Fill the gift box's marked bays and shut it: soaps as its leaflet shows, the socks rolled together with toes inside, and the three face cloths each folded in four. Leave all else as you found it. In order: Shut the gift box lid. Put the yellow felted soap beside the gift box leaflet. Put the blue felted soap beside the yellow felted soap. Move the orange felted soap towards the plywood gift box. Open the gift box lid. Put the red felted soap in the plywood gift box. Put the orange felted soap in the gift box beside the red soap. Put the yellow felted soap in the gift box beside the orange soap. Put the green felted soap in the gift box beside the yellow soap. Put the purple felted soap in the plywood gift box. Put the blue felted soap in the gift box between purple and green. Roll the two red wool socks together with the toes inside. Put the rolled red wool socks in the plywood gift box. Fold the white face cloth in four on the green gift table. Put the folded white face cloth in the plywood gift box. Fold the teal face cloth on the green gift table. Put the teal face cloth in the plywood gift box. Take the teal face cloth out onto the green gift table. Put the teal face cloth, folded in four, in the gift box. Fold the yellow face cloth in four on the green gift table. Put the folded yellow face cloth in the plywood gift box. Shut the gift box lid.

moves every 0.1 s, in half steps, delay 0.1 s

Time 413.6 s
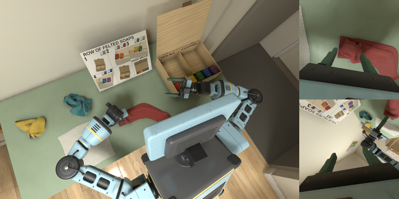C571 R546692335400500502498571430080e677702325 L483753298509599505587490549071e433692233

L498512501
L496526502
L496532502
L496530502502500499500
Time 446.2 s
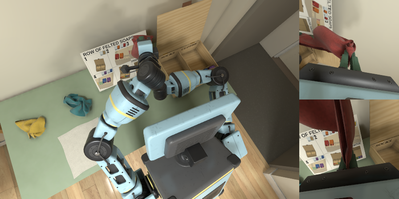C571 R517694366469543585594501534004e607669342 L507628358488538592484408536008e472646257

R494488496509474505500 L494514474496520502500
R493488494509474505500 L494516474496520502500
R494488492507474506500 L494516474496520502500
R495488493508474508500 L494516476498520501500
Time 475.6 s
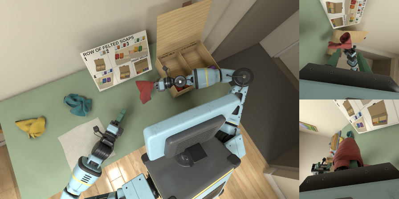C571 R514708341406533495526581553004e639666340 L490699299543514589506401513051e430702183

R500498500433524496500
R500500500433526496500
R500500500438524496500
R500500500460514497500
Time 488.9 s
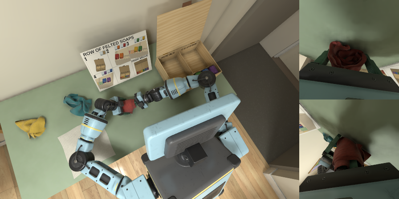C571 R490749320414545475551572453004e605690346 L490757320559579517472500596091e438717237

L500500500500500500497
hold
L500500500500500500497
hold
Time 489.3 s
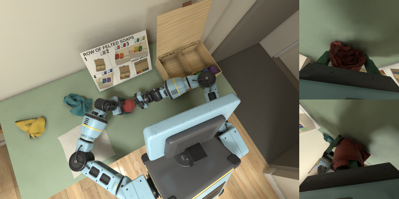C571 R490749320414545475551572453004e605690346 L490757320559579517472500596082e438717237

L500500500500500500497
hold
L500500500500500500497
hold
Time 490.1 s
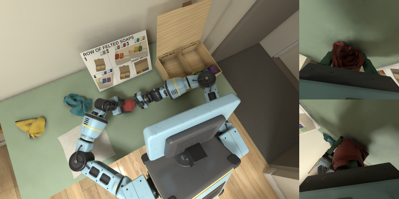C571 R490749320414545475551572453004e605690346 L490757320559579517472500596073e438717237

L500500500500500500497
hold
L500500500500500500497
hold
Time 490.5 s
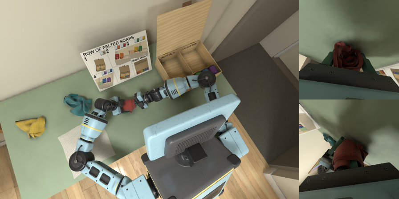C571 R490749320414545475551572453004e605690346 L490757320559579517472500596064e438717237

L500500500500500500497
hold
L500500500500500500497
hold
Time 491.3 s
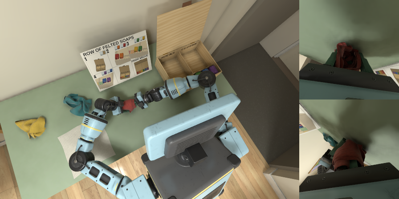C571 R490749320414545475551572453004e605690346 L490757320559579517472500596056e438717237

L501500502500500500497
hold
L500500500500500500497
hold
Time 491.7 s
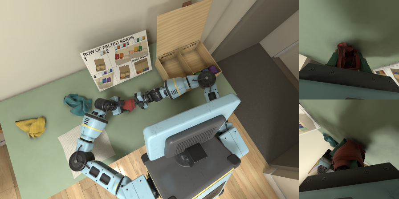C571 R490749321414545476551572453004e605690346 L491757321559579517472500596047e438717237

L500500500500500500497
hold
L499500503500500500497
hold
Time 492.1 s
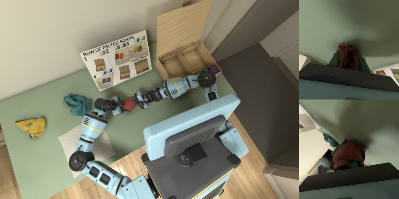C571 R490749321414545476551572453004e605690346 L490757320559579517472500596045e438717237

L501498502500498500497
hold
L501500502500500500497
hold
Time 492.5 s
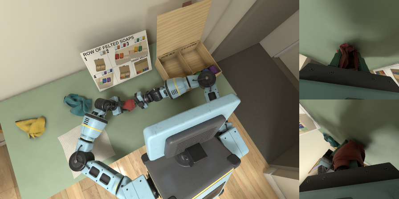C571 R490749321414545476551572453004e605690346 L490757320559579517472500596041e438717237

hold
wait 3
R498500496500498500510
R498500496500498500508
L499498503
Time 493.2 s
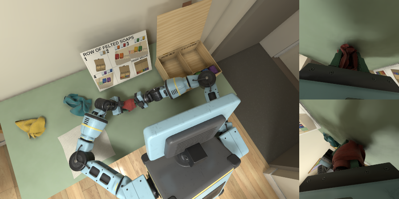C571 R490749321414545476551572454009e605690346 L490758320559579516473501596040e438717237

L501496502502498499497
hold
hold
L502498504500500500500
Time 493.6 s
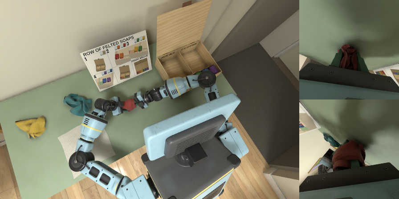C571 R490749321414545475551572454011e605690346 L490758320559579517472500596038e438717237

hold
hold
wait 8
R504502498
R506500500
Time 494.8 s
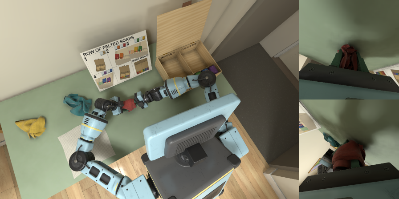C571 R490749321414545475551572454011e605690346 L490758320559579516473501596038e438717237

R507498501 L502496504502498499497
R510498502 L499498503
R512496502 L498498501500500500497
R512494503
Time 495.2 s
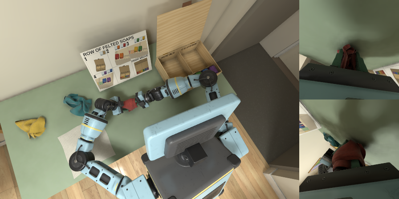C571 R492748321414545475552572454011e606689346 L490757321559579517472500596032e438717237

R513494505 L500500500500500500497
R513494505
R508496503 L500502500500500500497
hold
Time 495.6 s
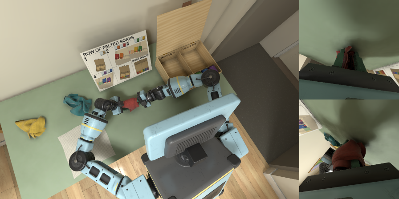C571 R494747322414545475552572454012e609687346 L490757321559579517472500596026e438717237

L500500500500500500497
R500500500
L500500500500500500497
hold
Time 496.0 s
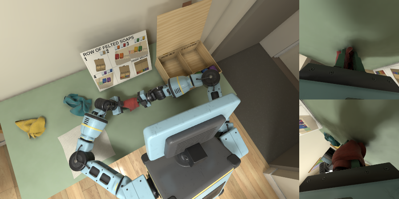C571 R495747322414545475552572454012e609686346 L490757321559579517472500596023e438717237

L500500500500500500497
R500500500503500501497
R500502500513494505500 L500500500500500500497
R502506499525486507500
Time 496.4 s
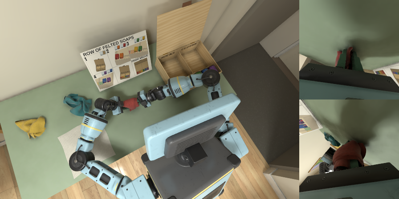C571 R495747322414545475551573454007e609687346 L490757321559579517472500596018e438717237

R500506500527484508500
R500504500518490506500
R500502500
hold
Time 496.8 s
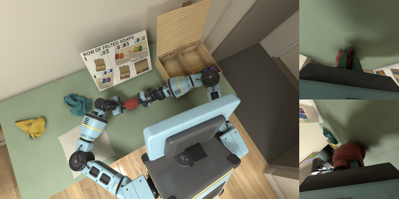C571 R495748322414545475551581472007e609688347 L490757321559579517472500596015e438717237

R500500500 L500500500500500500496
hold
L500500500500500500497
hold
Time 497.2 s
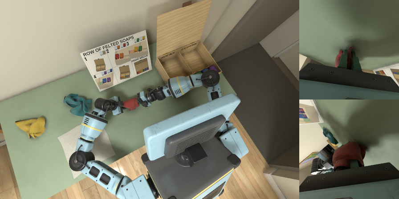C571 R495748322414545475551581472007e609688347 L490757321559579517472500596012e438717237

L500500500500500500497
hold
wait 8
R500502500512494503504
R500504500525486507500
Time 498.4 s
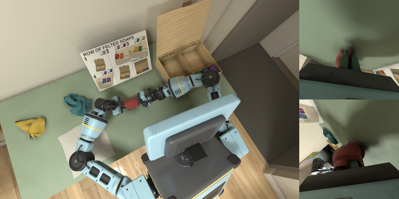C571 R495748322414545475551581472007e609688347 L490757321559579517472500596008e438717237

R500504500528484510500
R503504501528484510500
R505502502525488507500
R508500503518492506500
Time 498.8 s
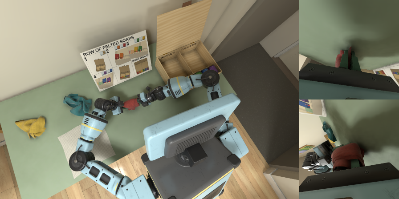C571 R495749322414545475548588495011e610689347 L490757321559579517472500596008e438717237

R510498502503498501500
R512496502490504496500
R507496501490506496500
R503498501
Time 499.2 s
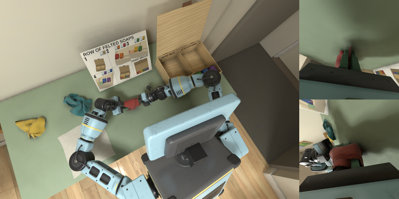C571 R497748323414545475547588499011e612688347 L491757321559579517472500596008e438717237

hold
hold
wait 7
R496500500493502499497
R490500498488506497500
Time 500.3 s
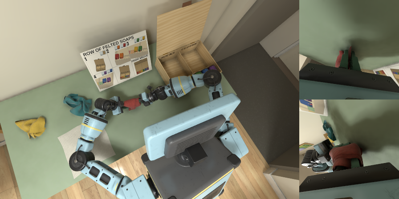C571 R497748323414545475548588497011e612688347 L491757321559579517472500596008e438717237

R485502495482512494497
R482502494477514492500
R482502494475514491500
R482502494475514491500
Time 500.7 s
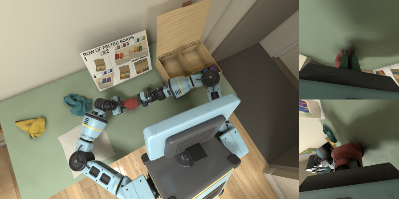C571 R494748322414545475550585481004e609689347 L490757321559579517472500596008e438717237

R480502493474514494500
R480502493475512493506
R484502494480510493500
R486502493486506497500
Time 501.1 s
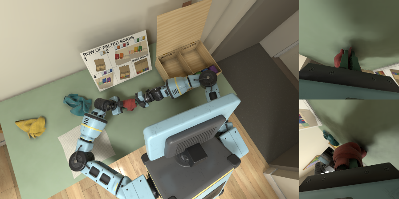C571 R491748322414546475552576460004e606689346 L490758320559579517472500596008e438717237

hold
R491502493498500501500
R492502492498500501500
hold
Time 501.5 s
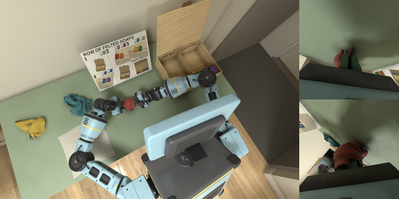C571 R490748321414546475552572454004e605688346 L489758320558580517472501596008e438717237

R493502494
hold
hold
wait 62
R503498497 L510496504501500497528
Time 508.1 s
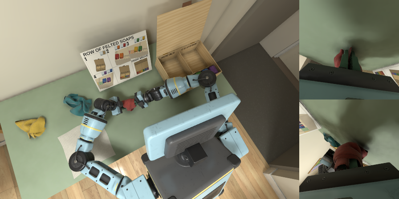C571 R490748321414546475552572454004e605688346 L489758320558580517472501596008e438717237

R513494499
R513494501
R510496504
R507498501
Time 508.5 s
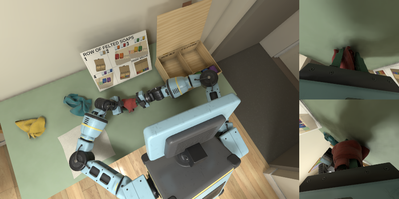C571 R492747322414545475551572454004e607688346 L491757321559579517472500596036e438717237

R503498501
hold
hold
hold
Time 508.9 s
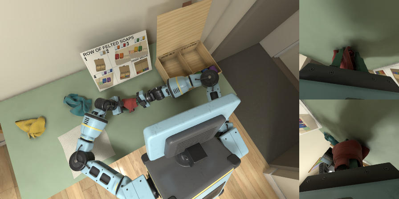C571 R493747322414545475551572454004e608687346 L491757321559579517472500596036e438717237

hold
L489488494
L477472488
R500498500 L467458483
L462452481
